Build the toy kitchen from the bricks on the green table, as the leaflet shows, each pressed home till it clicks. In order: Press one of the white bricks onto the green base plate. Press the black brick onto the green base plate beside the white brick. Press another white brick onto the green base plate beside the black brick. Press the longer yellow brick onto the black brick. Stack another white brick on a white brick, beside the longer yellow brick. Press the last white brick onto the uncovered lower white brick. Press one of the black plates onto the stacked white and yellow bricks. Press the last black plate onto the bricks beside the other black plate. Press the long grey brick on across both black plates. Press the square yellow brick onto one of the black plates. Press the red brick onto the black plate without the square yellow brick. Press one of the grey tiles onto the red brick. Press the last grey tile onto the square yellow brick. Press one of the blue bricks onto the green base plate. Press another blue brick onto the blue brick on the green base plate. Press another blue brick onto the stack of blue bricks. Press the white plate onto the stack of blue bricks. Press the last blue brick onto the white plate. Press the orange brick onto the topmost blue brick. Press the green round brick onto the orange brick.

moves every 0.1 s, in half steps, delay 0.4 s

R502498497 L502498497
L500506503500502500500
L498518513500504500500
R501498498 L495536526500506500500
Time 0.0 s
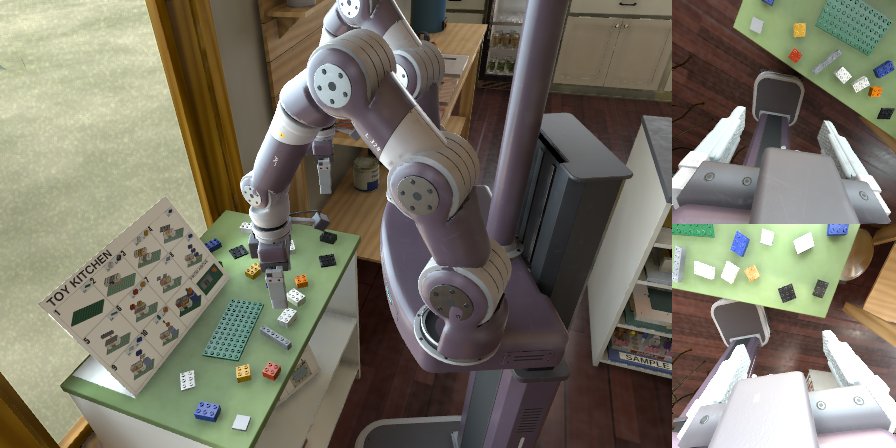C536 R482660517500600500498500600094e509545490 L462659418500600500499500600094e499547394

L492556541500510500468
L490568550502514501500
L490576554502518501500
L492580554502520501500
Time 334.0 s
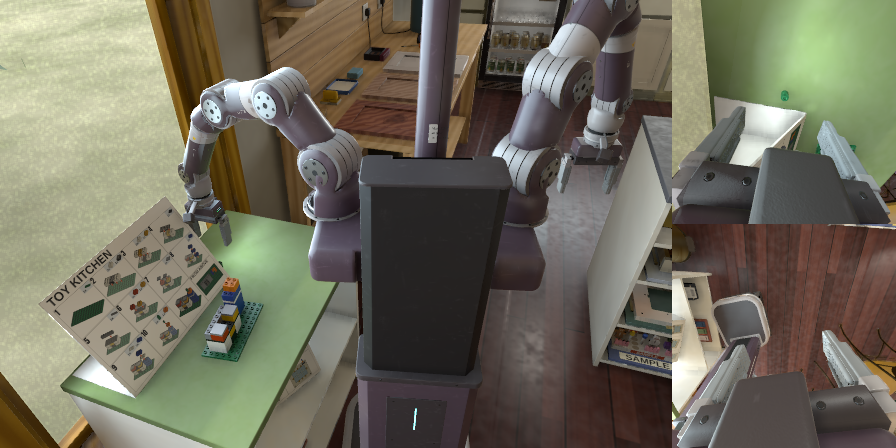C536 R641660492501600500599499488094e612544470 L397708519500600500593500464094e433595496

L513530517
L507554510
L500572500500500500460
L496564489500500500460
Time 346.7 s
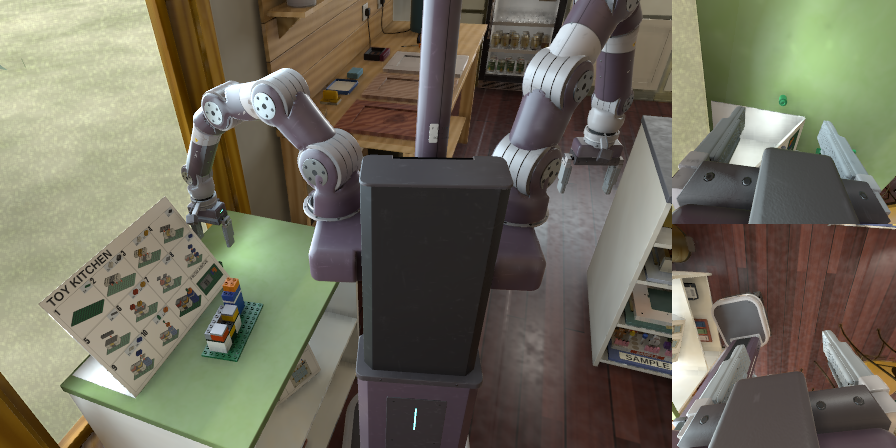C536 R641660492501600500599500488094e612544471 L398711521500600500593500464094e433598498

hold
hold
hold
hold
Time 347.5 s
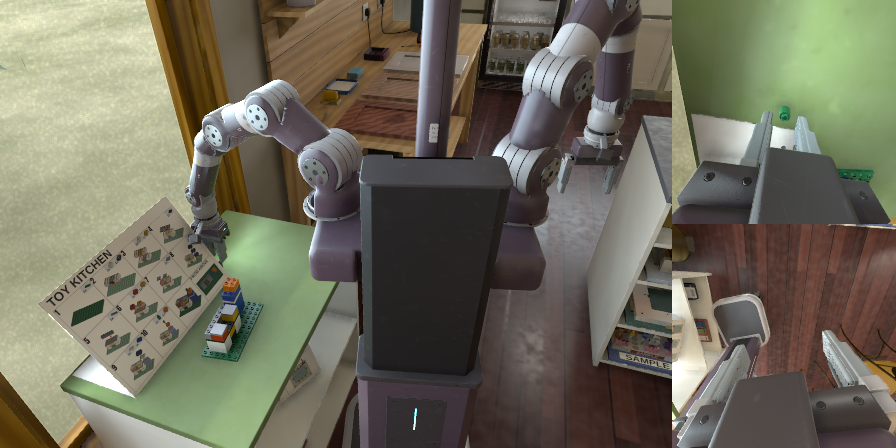C536 R641660492501600500599499488094e612544471 L397725519500600500593500464030e430610498

L513456510
L513434510
L508422503498500499540
L498438493498500499540
L488464486500500500540
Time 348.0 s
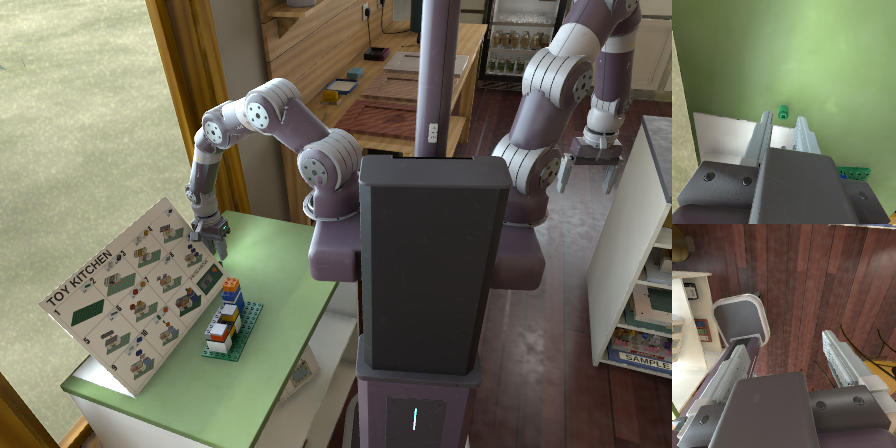C536 R641660492501600500599499488094e612544471 L398722520500600500593500464030e430608498

L488484489501500498524
hold
hold
hold
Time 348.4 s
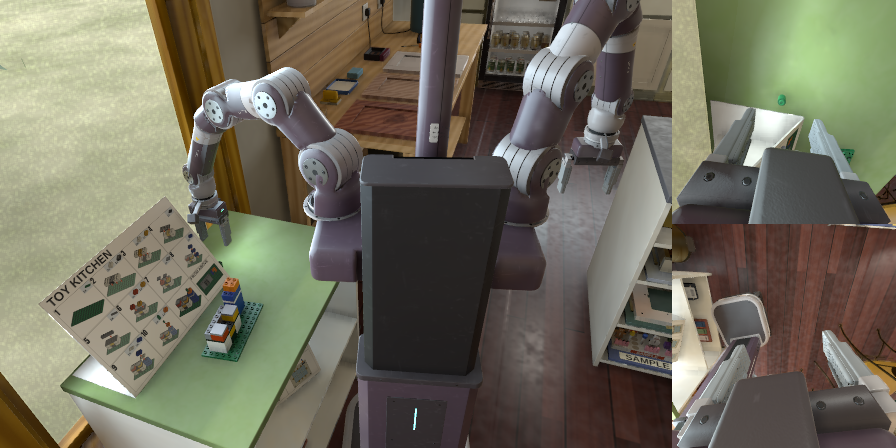C536 R641660492500600500599500488094e612544471 L398708520499600500593500464085e433595497

L501498498
hold
L503506502
L510518513
L509540514499500502500
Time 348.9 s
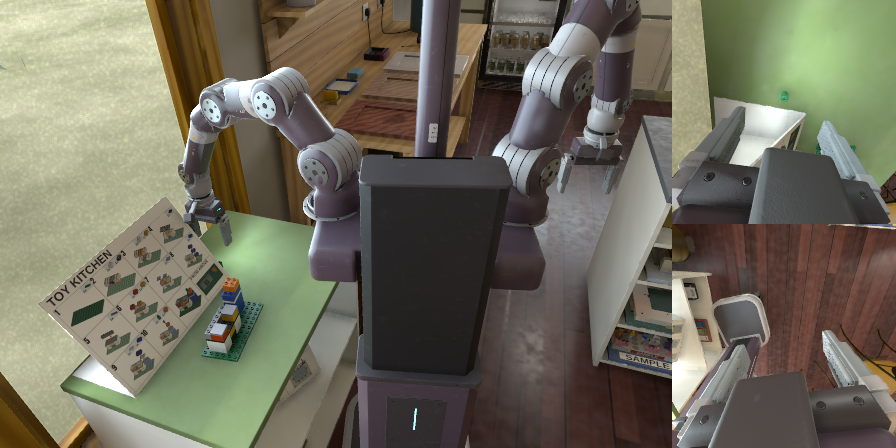C536 R641660492501600500599499488094e612544471 L397708520500600500593500464094e432595496

L504566505
L496570495500500500460
L491554486500500500460
L495532484502500501460
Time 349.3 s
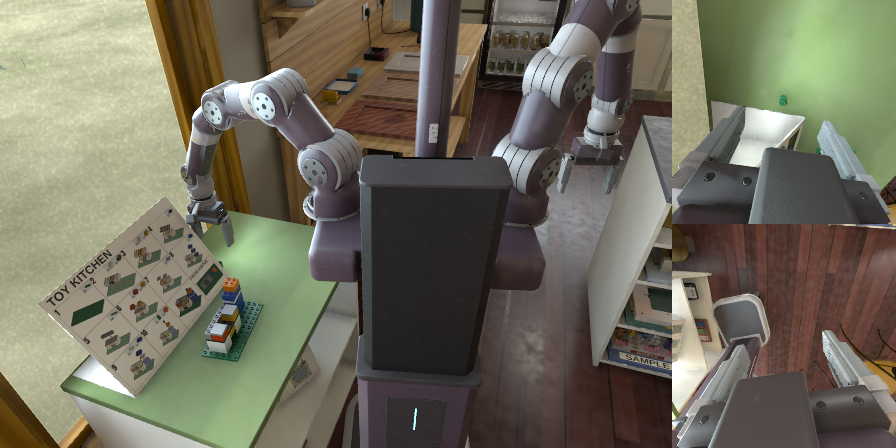C536 R641660492500600500599500488094e612544471 L399713522500600499593500464094e432599498

L497512490502500501466
L501500496
hold
hold
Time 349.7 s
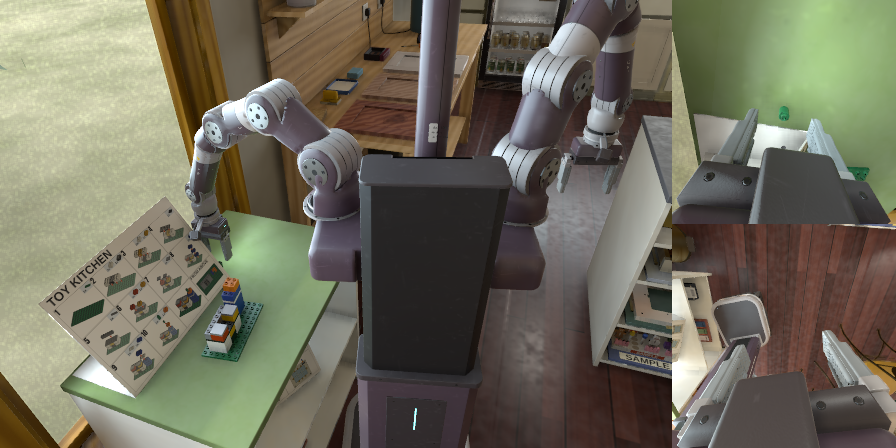C536 R641660492501600500599499488094e612544471 L397725520500600499593499464054e430610498

hold
hold
L506478505
L510454510e517466497
Re498500499 L507432508e518448496
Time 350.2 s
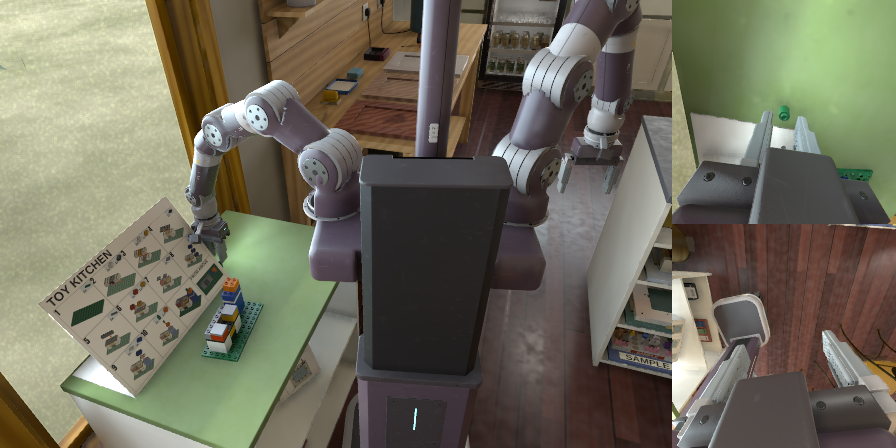C536 R641660492501600500599499488094e612544471 L397725519500600499593500464030e430610498

L503422502500500500540
L498440493500500500540
L492466487498500499540
L493484490500500497531
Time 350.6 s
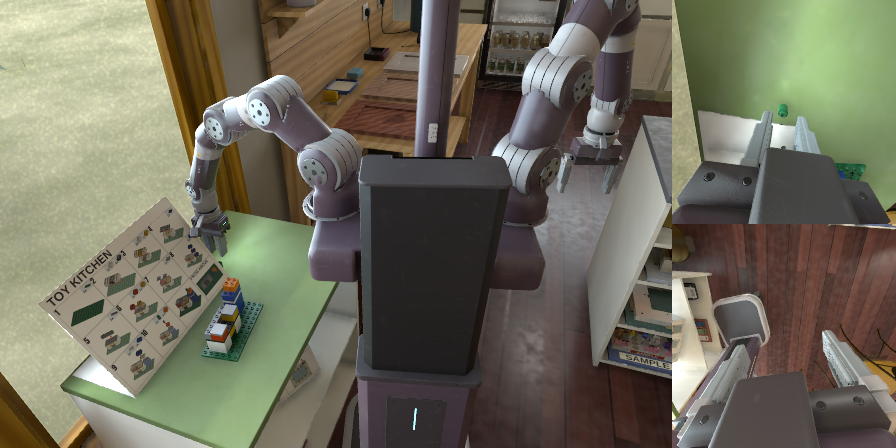C536 R641660492501600500599499488094e612544471 L398717521500600500593500464030e432603498

hold
L502498497500500500500
hold
hold
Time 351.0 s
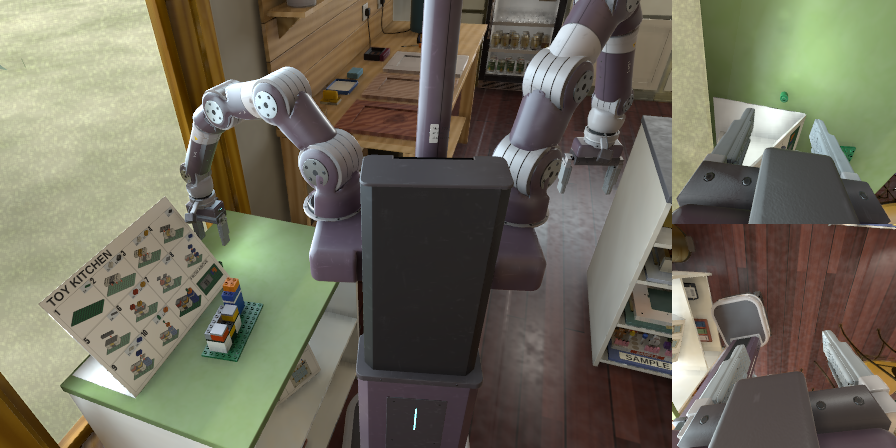C536 R641660492501600500599500488094e612544470 L397708520500600500593500464094e433595496

L500498500
hold
hold
hold
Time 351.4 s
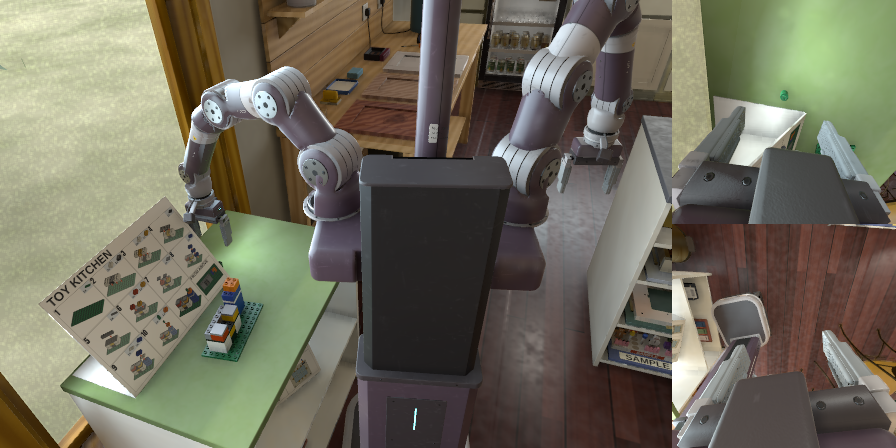C536 R641660492501600500599499488094e612544470 L397708519500600500593500464094e433595496

L507512508
L510528517
L503552510
L497572498500502500460
L496566489502502501460
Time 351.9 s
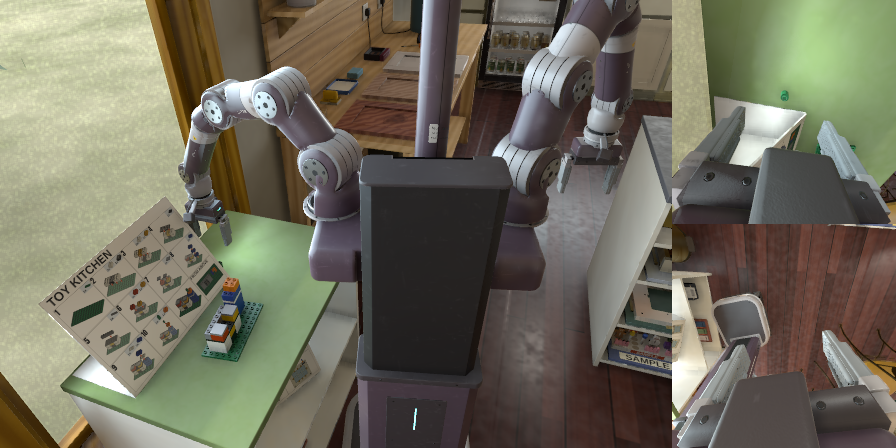C536 R641660492501600500599499488094e612544470 L397708520500600500593500464094e433596497

L496544485502500501460
L497520488502500501472
hold
L501498498
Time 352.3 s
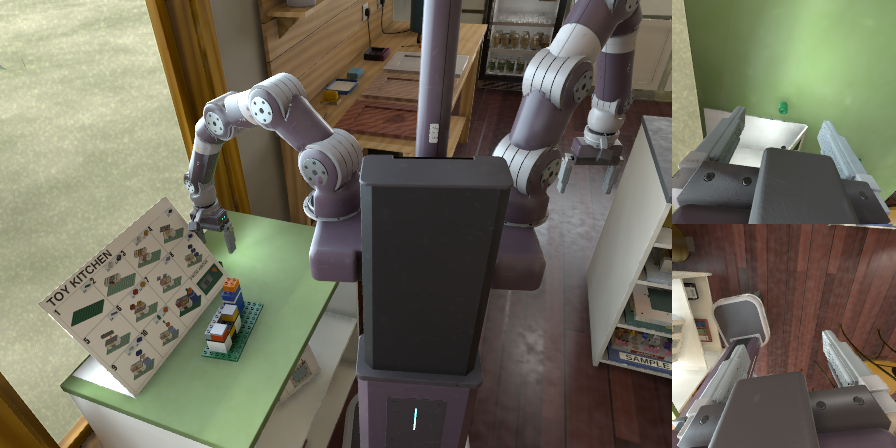C536 R641660492500600500599500488094e612544470 L398719521500600499593499464088e432605499

hold
hold
hold
L504478505
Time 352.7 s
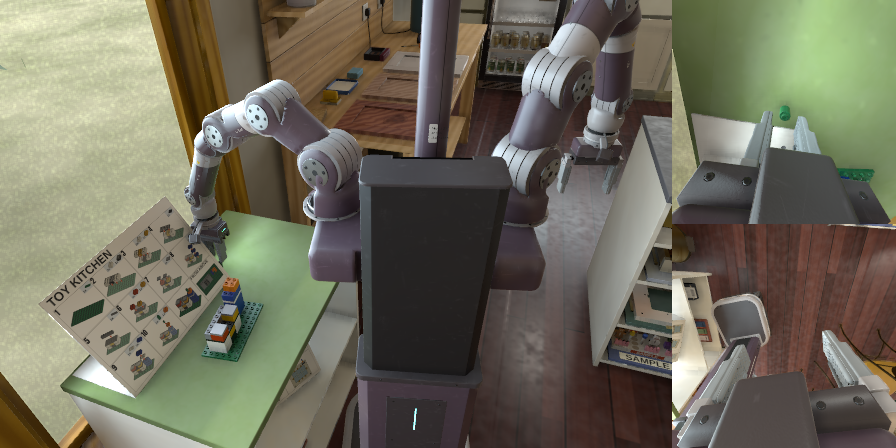C536 R641660492501600500599499488094e612544470 L397725519500600500593500464030e430610498

L507454510
L508434509
L506424505500500500540
L499440494500500500540
L494464485498500499540
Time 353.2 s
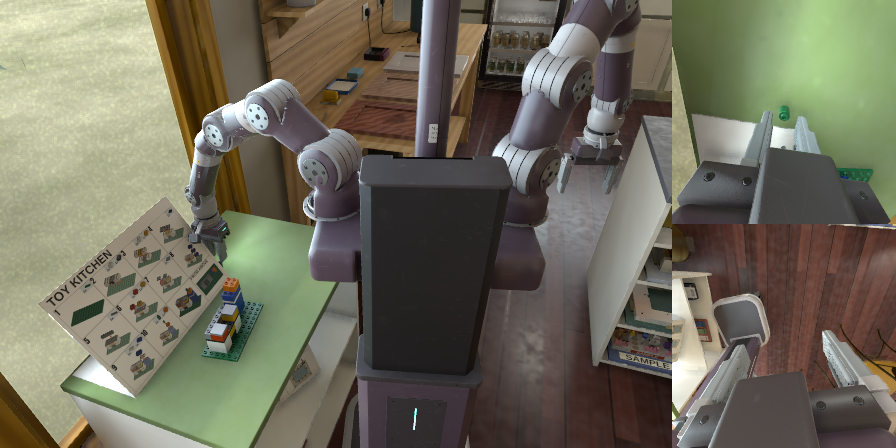C536 R641660492501600500599499488094e612544470 L397722520500600500593500464030e431606498

L495484486500500497525
hold
hold
hold
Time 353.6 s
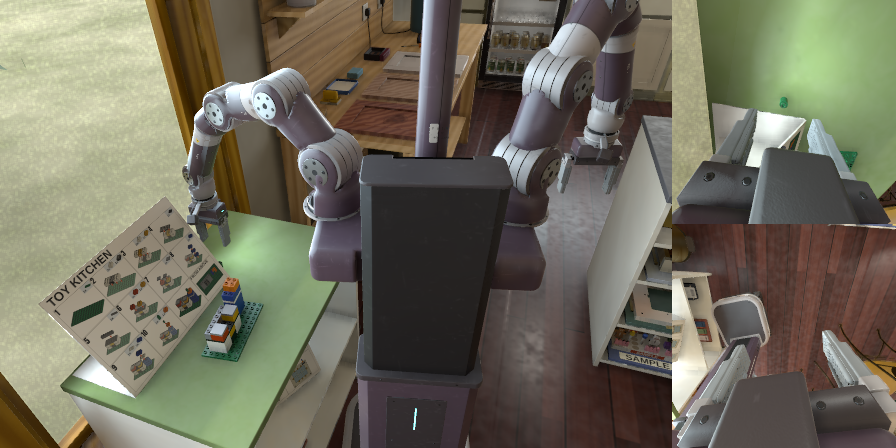C536 R641660492500600500599500488094e612544470 L398709520499600500593501464085e433596497

L505510506499500502500
L510528513
L506554509
L497572500500500500460
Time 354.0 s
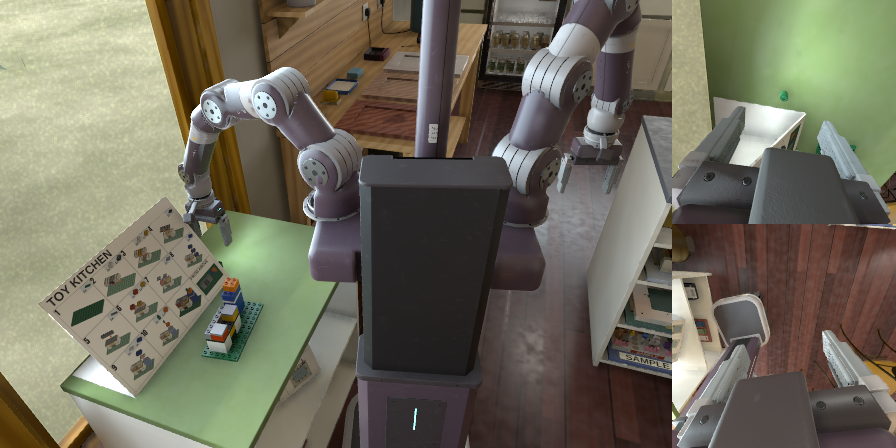C536 R641660492501600500599499488094e612544470 L397708519500600500593500464094e433595496

L493564490500500500460
L494544485502500501460
L497522490502500501476
hold
